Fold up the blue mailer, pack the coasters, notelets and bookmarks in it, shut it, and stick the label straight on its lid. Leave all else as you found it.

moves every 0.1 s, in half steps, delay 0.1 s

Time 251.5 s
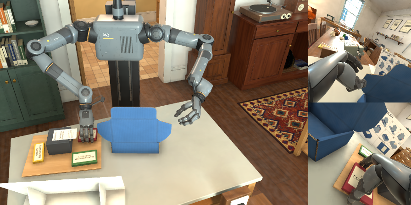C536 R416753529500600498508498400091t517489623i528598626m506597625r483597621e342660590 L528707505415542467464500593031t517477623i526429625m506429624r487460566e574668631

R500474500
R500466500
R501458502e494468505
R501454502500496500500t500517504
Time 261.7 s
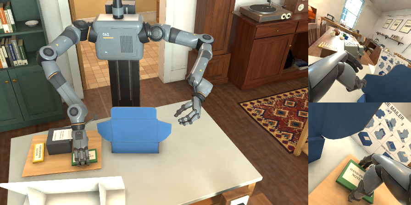C536 R417754490500600498520498402084t516495623i528595625m506596625r483596621e361665577 L528707506415542467464500593031t517477623i526429625m506429624r487460566e573668631

Rt500501500i500501500m500495500r500495500
Ri500501500m500495500r500499500
Rt500507501i500496500m500499500
Rt500516502i499491501m500498500r500499500
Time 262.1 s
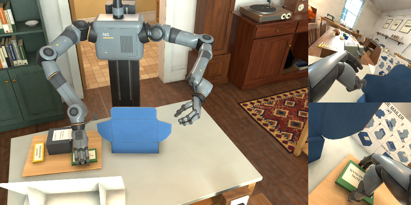C536 R417755489500600498520498402082t516494623i528593625m506593625r483594621e361665577 L528707505415542467464500593031t517477623i526429625m506429624r487460566e573668631

Rt501524502i499488501m500496500r500498500
Rt501526502i499489501m500495500r500497500
R499502498
Rt502524501i499488500m500494500r500496500
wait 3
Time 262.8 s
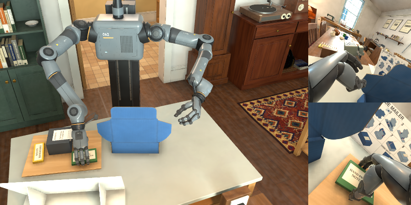C536 R417754490500600499520499402080t516496623i528592625m506593625r483593621e361665577 L528707506415542467464500593031t517477623i526429625m506429624r487460566e573668631

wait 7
R500496500
R500488500
R499482498
R500480500
R501472502
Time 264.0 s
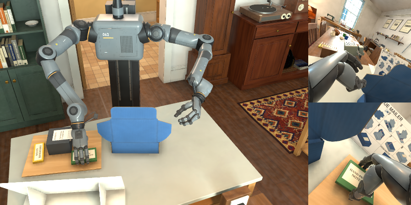C536 R417752490500600498520498402080t517496623i528592625m506593625r483593621e360663578 L528707505415542467464500593031t517477623i526429625m506429624r487460566e573668631

R500464500
R500456500
R500452504500498500500
R498454514500484500500e480458509
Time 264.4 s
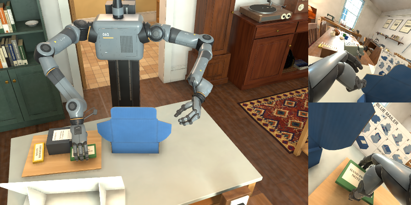C536 R417742490500600498520498402080t517496623i528592625m506593625r483593621e357658578 L528707505415542467464500593031t517477623i526429625m506429624r487460566e573668631

R495460531500470500500t500523502e470450516
R493460550500464500500
R491460569502464499500
R492462581503466501500t504519501i499484501m500490499r500495501
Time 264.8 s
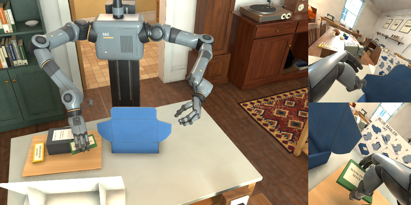C536 R417734497501600497542497409080t513500624i528595624m506597625r483593621e349647584 L529707505415542467464500593031t517477623i526429625m506429624r487460566e573668631

R498466589501466502500t507517501m500485499
R512468590503468501500t509516501r500497500 L497496504
R528472582503466501500t502513498i499492499m500493500
R550478567503464501500t500513497i499491499m500493500e507460505
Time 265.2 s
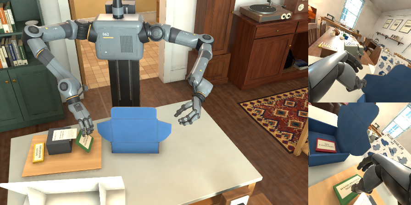C536 R418726516502600497565497424049t519516625i526579625m506584624r484588621e342639592 L528707506415542468464500593031t517477623i526429625m506429624r487460566e573668631

R551488547503470501500t498493499i500495500m500496501r500497500e517468494
R530496521t498493500i500496500m500495500r500495500 L504500500
R508500507t499498500i500496500m500495500
Rt499503500i500495500m500495500r500495500
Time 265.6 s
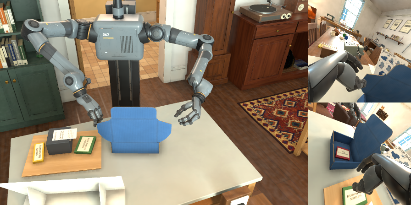C536 R426724524502600499576498436041t517517624i526571625m506577624r484583621e344635591 L529707505415542468464500593031t517477623i526429625m506429624r487460566e574668631

R498500501500500500500t500504500i500495500m500495500r500495500
Rt500503500i500495500m500495500r500495500 L497500499
R500500500t500504500i500495500m500495500r500495500
Ri500495500m500495500r500495500 L500500500
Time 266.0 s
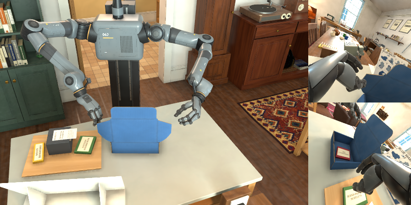C536 R426724524502600499576498436031t517521623i525566625m506572624r485578621e344635591 L528707505415542468464500593031t517477623i526429625m506429624r487460566e574668631

Rt500504500i500495500m500495500r500495500
Rt500504500i500495500m500495500r500495500
Rt500504500i500495500m500495500r500495500
Rt500504500i500495500m500495500r500495500 L500500500
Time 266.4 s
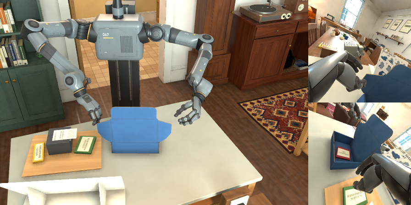C536 R425724524502600499576498436020t517526624i525560625m506566625r485572621e344635591 L528707505415542467464500593031t517477623i526429625m506429624r487460566e574668631

Rt500504500i499495500m500495500r500495500
Rt500504500i499494500m500495500r500495500
Rt500504500m500495500r500495500
Rt500505500m500495500r500495500
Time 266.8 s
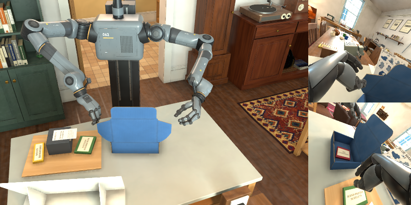C536 R426724524502600499576498436010t517530624i524553625m506560625r486566621e344635591 L528707505415542467464500593031t517477623i526429625m506429624r487460566e574668631

Rt500505500m500495500r500495500
Rt500502500i500504500m500502500r500496500
R498502496500508500500t500494500i501513500m500509500r500503500
R494506492500518500500t500488500i502517501m500513500r499510500
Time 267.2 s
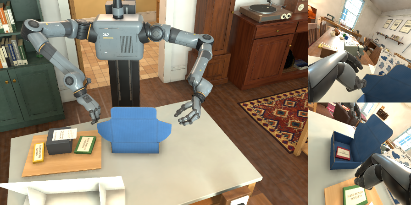C536 R426724524502600499576498435004t517535624i524553625m506557625r486561621e344636591 L528707505415542467464500593031t517477623i526429625m506429624r487460566e574668631

R490506489500524500500t500483500i502517500m500514500r499513500
R489506487500524500500t500482500i502520500m500516500r499515500
R492506488499524498500t500482500i502520499m500517500r499513500
R492508488499524498500t500482500i502520500m500519500r499516500
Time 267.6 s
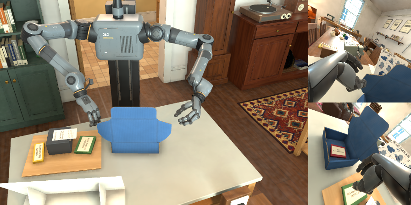C536 R424726521501600498562498421049t517513624i527580625m506578625r485578621e342641591 L528707505415542467464500593031t517477623i526429625m506429624r487460566e574668631

R490508489500524500500t500481500i502519500m500521500r498519500
R490506489500524500500t500483499i502517499m500521500r498522500
R490506489500524500500t500482496i502517496m500520498r498518498
R492506488500524500500t500483493i502516493m500518494r498519494
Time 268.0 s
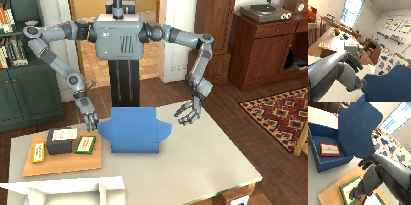C536 R422727519501600498548498412091t517493624i529601625m506601625r483600622e341645591 L528707505415542467464500593031t517477623i526429625m506429624r487460566e574668631

R492506488500524500500t500481492i502517491m500514493r499513494
R490506489500524500500t500485493i501513492m500513492r499514492
R490508489500524500500r499509494e507506492
R493508490498524501500
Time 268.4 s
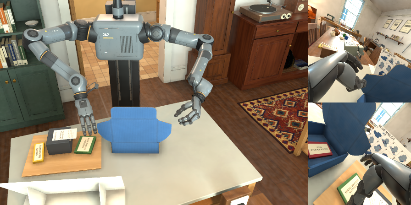C536 R420729516501600498530498405096t517472615i531619615m506620617r481618614e343647590 L528707505415542467464500593031t517477623i526429625m506429624r487460566e574668631

R493508490498524501500
R493510490500524500500
R494508492500522500500
R494510492500522500500
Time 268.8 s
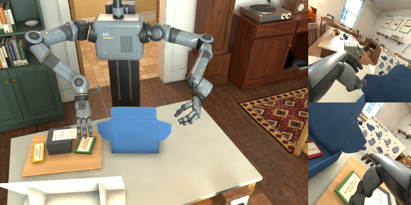C536 R418730514500600498512498401096t517471614i531621614m506622615r480622611e344650588 L528707505415542467464500593031t517477623i526429625m506429624r487460566e574668631

R494512492500522500500
R495514494500520500500
R495522494500514500500
R498532496500506500500e511512490
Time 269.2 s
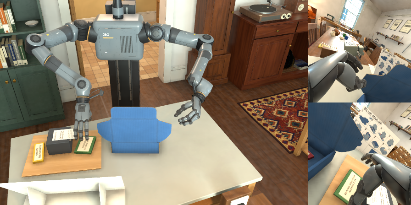C536 R417733512500600498497498400096t517471614i531621614m506622615r480622611e347653586 L528707505415542467464500593031t517477623i526429625m506429624r487460566e574668631

R499538498500502500500
R499538498
R501540502
R501538502
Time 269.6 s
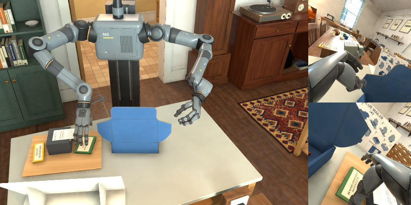C536 R417742512500600498495498400096t517471614i531621614m506622615r480622611e348658584 L528707505415542467464500593031t517477623i526429625m506429624r487460566e574668631

R501526502
hold
hold
R500500500
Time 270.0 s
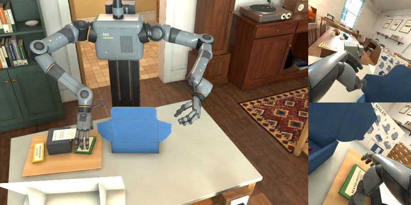C536 R417746512500600498495498400096t517471614i531621614m506622615r480622611e349660584 L528707505415542467464500593031t517477623i526429625m506429624r487460566e574668631

hold
R500514500
R499528498
R499534498500502500500
R500530500
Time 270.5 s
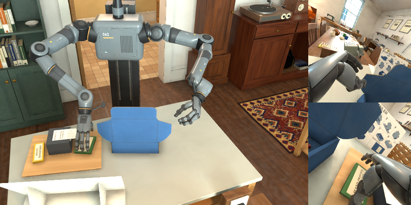C536 R417752512500600498494498400096t517471614i531621614m506622615r480622611e350663584 L528707505415542467464500593031t517477623i526429625m506429624r487460566e574668631

R500524500
R500522500e505506497
R499512498
hold
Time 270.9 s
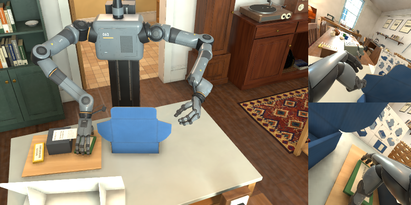C536 R417756512500600498494498400096t517471614i531621614m506623615r480622611e351665583 L528707505415542467464500593031t517477623i526429625m506429624r487460566e574668631

R500500500
hold
Rt500502501i500498501m500498501r500499501
Rt500506503i499495504m500495504r500496503
Rt500505502
Ri499495503m500495503r501495503
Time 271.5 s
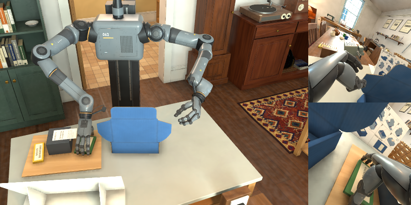C536 R417756512500600498494498400096t517474615i530619616m506620617r481620613e351665583 L528707505415542467464500593031t517477623i526429625m506429624r487460566e574668631

Ri500501499m500494504r500495503
Rm500494503r500496503
Rt500503501m500495503r500496503
Rt500505502m500494503r500496503
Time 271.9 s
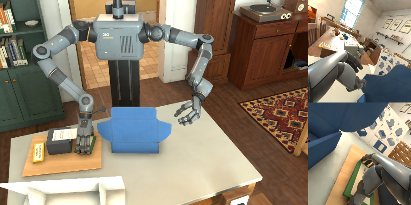C536 R417756512500600498494498400096t517476616i530618616m506614621r481615616e351665583 L528707505415542467464500593031t517477623i526429625m506429624r487460566e574668631

Rm500494503r500495503
Rt500499500m500496502r500499500
Rt500502501i500498501m500498500r500498501
Rt500506503i500496502m500497500
Rt500511504i500494503m500496500r500499500
Rr500498501
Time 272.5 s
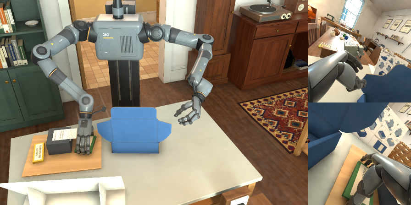C536 R417755512500600497494497400096t517478617i530616617m506613622r481613618e351665583 L528707505415542467464500593031t517477623i526429625m506429624r487460566e574668631

Rt500509503r500497501
Rm500495501r500497501
Rt500509503i500497501m500493502r500496501
Rr500497501
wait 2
R510502506500512500500
R519502511500524500500
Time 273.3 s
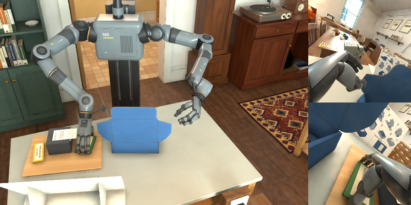C536 R417755512500600497493497400096t517480618i530613618m506613622r481613618e352666583 L528707505415542467464500593031t517477623i526429625m506429624r487460566e574668631

R524502513502526499500
R524502513502526499500
R524502513500528500500
R521500512500526500500
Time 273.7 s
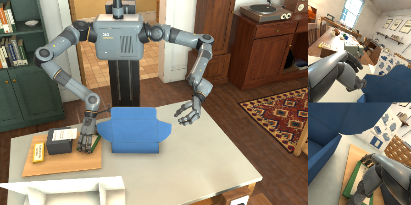C536 R422755514500600498473498404096t517480618i530613618m506613622r481613618e357669580 L528707505415542467464500593031t517477623i526429625m506429624r487460566e574668631

R513500509502516499500
Rt499508503m500493502
hold
hold
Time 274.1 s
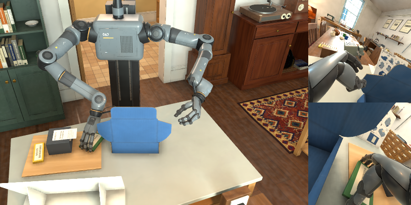C536 R424755516499600498464498407096t517480618i530613618m506613622r481613618e359671579 L528707505415542467464500593031t517477623i526429625m506429624r487460566e574668631

hold
R500502500500500500500t499506502i500498501m500495501r500498501
Rt500502501i500499501m500498501r500499500
Rt500499500i500501500m500501500r500501500
Rt500498499i500501499m500502499r500501499
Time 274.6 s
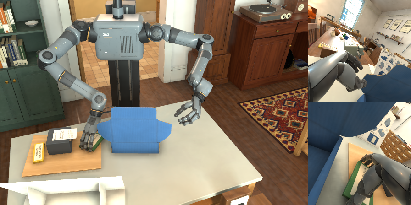C536 R424755516499600498464497407096t517478617i530614618m506614622r481614618e359671579 L528707505415542467464500593031t517477623i526429625m506429624r487460566e574668631

Ri500502498m500502498r500502498
Rt500498499i500503498m500502498r500503498
Rt500495498i501505497m500504497r500504497
Rt500496498i500502498
Ri500501499m500505496r500504497
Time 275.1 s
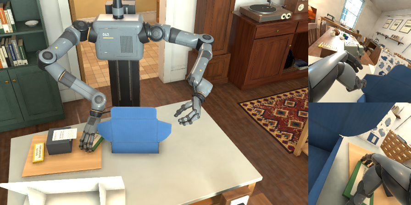C536 R424756516499600498464498407096t517474616i530618615m506617619r481617615e359671579 L528707505415542467464500593031t517477623i526429625m506429624r487460566e574668631

Ri500499501
Rt500498499i500500501m500502498r500501499
R500498500
R500496500t500498499i500501500m500499500
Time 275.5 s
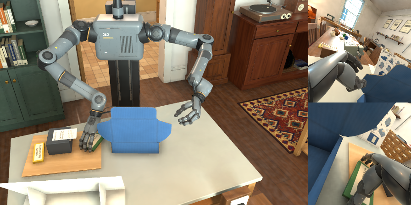C536 R424755516499600498464498407096t517475616i530618616m506621616r481620613e359671580 L528707505415542467464500593031t517477623i526429625m506429624r487460566e574668631

R500486500e500484496
R500478500e496482497
R500474500
R498476501
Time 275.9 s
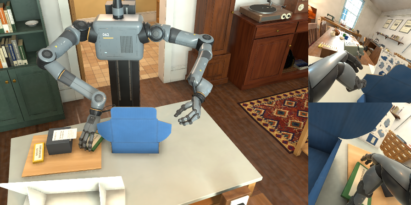C536 R424752516499600498464498407096t517474616i531619616m506620616r481620613e359668579 L528707505415542467464500593031t517477623i526429625m506429624r487460566e574668631

R498484501
hold
hold
R500496500500484500500t500503501i500496502m500498502r500498502
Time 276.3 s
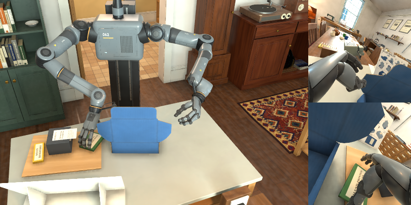C536 R424749516499600498464498407096t517474616i531619616m506620616r481620613e358667579 L528707505415542467464500593031t517477623i526429625m506429624r487460566e574668631

R499492503500468500500t500509504i499491506m500492506r501493505
R495490504500462500500t500512506i499488507m500489507r501489507
R495490504500462500500t500511505i499490506m500488506r501488506e475476512
R495490503500462500500t500505503m500494503r501495503
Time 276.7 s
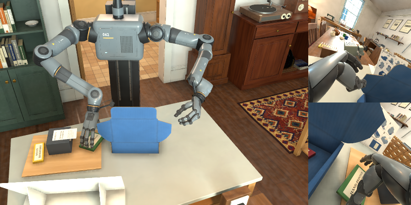C536 R423748516500600498486498401096t517483620i529610622m506611622r482611619e352663582 L528707505415542467464500593031t517477623i526429625m506429624r487460566e574668631

R495494503500464500500t500503501m500496501r500496501
R497496504500464500500t500503501m500501499
R497498504500462500500t500502500m500499500
R495498503500462500500t500502501i500499501m500498501
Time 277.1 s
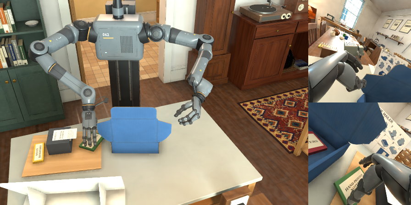C536 R423747517500600498518498402096t517489622i529606624m506607624r482606621e347660585 L528707505415542467464500593031t517477623i526429625m506429624r487460566e574668631

R495498503500464500500t500505501i500497501m500496501
R496498502500464500500t500509503i500495502m500496501e492476506
R497500504500462500500t500499500i500501500m500501500
R496500502500464500500t500495499i500503499
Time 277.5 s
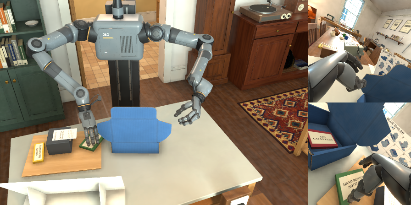C536 R422746518501600498546498411092t517494624i529602625m506603625r482605621e346655587 L528707505415542467464500593031t517477623i526429625m506429624r487460566e573668631

R495500503500464500500
R495500504500464500500
R497500504502464499500
R497500504502462499500
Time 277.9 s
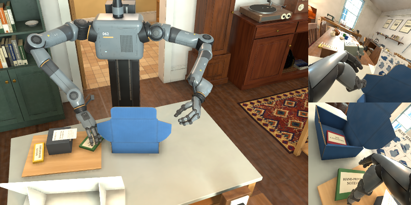C536 R421747519501600499569498428096t517488622i529604624m506606625r482605621e347648585 L528707505415542467464500593031t517477623i526429625m506429624r487460566e573668631

R497500504500462500500
R497500504500464500500
R497500504500464500500
R496500502501464502500e560462478
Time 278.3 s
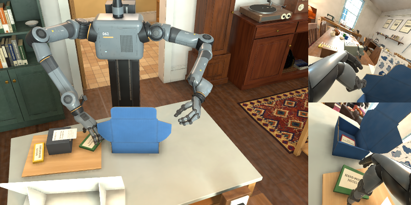C536 R420747519502600499585497447096t517488622i529605624m506606625r482605621e358636580 L528707505415542467464500593031t517477623i526429625m506429624r487460566e573668631

R496500502501466502500
R495500503501478502500
R498498501
hold
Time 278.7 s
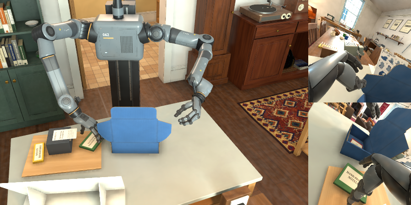C536 R420747519502600499594498466096t517488622i529605624m506606625r482605621e365633577 L528707505415542467464500593031t517477623i526429625m506429624r487460566e574668631

hold
R498520501500504500500
R496540500500506500500
R496540500
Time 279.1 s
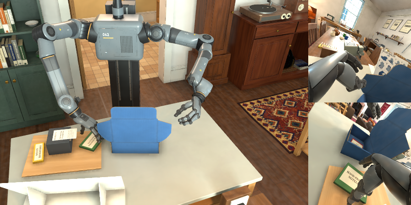C536 R419750520501600499593498464096t517488622i529605624m506606625r482605621e364637577 L528707505415542467464500593031t517477623i526429625m506429624r487460566e574668631

R498528501
R500514500
hold
hold
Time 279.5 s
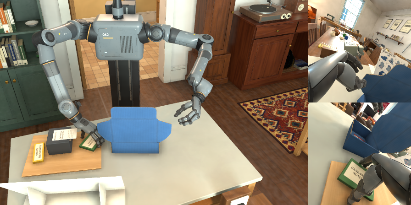C536 R419755519502600499593498463096t517488622i529605624m506606625r482605621e363641576 L528707505415542467464500593031t517477623i526429625m506429624r487460566e574668631

hold
Rt500501501i500497501m500497500r500496500
Rt500503501i500495501m500495500r501494500
Rt500504501r501494500
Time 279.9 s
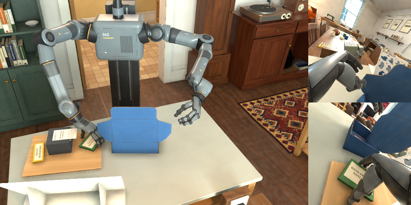C536 R419755520502600499593498463096t517488622i529603624m506605624r482603621e363641576 L528707505415542467464500593031t517477623i526429625m506429624r487460566e574668631

Rt500507501i500495500m500495500r501494500
Ri500496500m500494500r501494500
Rt500506501i500496500r501494500
Rt500508501i500496500m500494501r501494500
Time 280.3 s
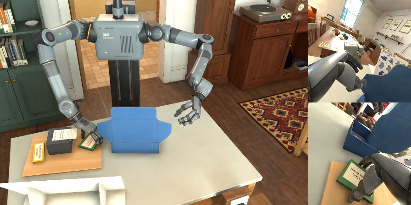C536 R419754520501600499593498463088t517493623i528596625m506598624r483595621e363641576 L528707505415542467464500593031t517477623i526429625m506429624r487460566e574668631

Ri500496500m500494501r501494500
Rt500503500m500495500r500499500
Ri500501500m500495500
Rm500495500
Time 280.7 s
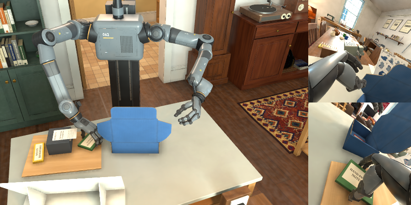C536 R419754519501600499593498463083t517494623i528594625m506594625r483593620e363641576 L528707505415542467464500593031t517477623i526429625m506429624r487460566e574668631

Rt500502501m500495500
Rt500511502i500496500m500498500r500498501
Rt500519502i499492501m500496500r500497501
Rt501526501i499488501m500495500r500496500
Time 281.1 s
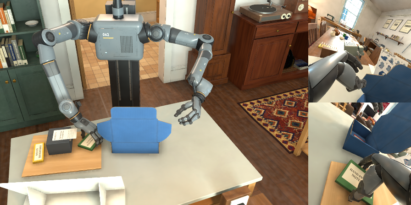C536 R419754520501600499593498463081t517495623i528593625m506593625r483592621e363640576 L528707505415542467464500593031t517477623i526429625m506429624r487460566e574668631

Ri499490501m500494500r500497500
R502504499
Rr500496500
hold
hold
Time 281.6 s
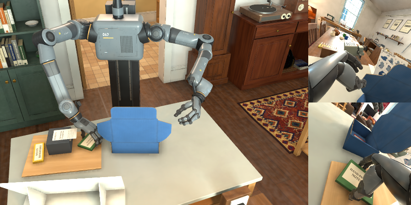C536 R419754520501600499593499463080t517496623i528593625m506593625r483592621e363640576 L528707506415542467464500593031t517477623i526429625m506429624r487460566e574668631

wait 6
R500496500
R500490500
R500484500
R500480500
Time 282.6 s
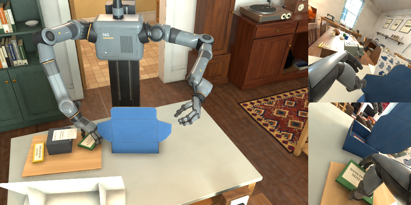C536 R419752520501600499593498463080t517497623i528593625m506593625r483593621e363639577 L528707505415542467464500593031t517477623i526429625m506429624r487460566e574668631

R500472500
R500466500
R501458502
R504452503502498499500
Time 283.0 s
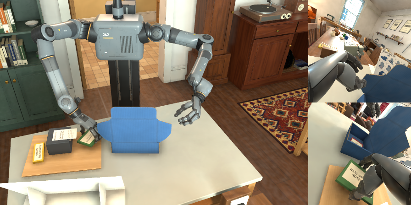C536 R419745519501600499593498463080t517497623i528593625m506593625r483593621e363633578 L528707505415542467464500593031t517477623i526429625m506429624r487460566e574668631

R531452510502488499500e511472504
R559458516500478500500e519482498
R578466520500476500500e529490491
R589470519500478500500e542490486
